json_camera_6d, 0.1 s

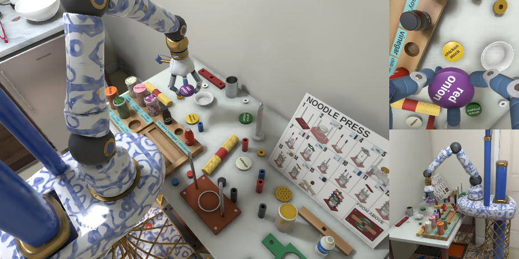R -31 -157 1042, 12 63 77, 79 -53 31, 50, tips 0 -34 146, 25 15 145, -31 17 146. Base. Camera 878, -10 -63 -77
{"arm": {"position": [-0.031, -0.157, 1.042], "rotation": [-0.601, -0.571, 0.559, 0.790, -0.530, 0.309], "gripper": 0.050, "thumb": [0.000, -0.034, 0.146], "index": [0.025, 0.015, 0.145], "middle": [-0.031, 0.017, 0.146]}, "base": [0.000, 0.000, 0.000]}

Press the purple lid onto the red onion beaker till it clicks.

{"arm": {"position": [-0.085, -0.156, 1.061], "rotation": [-0.588, -0.581, 0.563, 0.801, -0.514, 0.306], "gripper": 0.035, "thumb": [0.000, -0.015, 0.139], "index": [0.009, 0.007, 0.139], "middle": [-0.009, -0.002, 0.135]}, "base": [0.000, 0.000, 0.000]}
